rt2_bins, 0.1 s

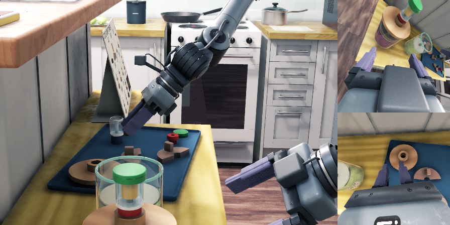R 441 -199 144, 67 14 -72, 20 -98 -1, 30. L 234 280 183, 79 -22 -57, 5 -91 41, 94. Base. Camera 320 908 516, 3 -96 -29, -100 -3 1

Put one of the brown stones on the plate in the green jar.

0 130 109 122 128 130 124 175 128 128 128 128 128 128 0 128 128 128
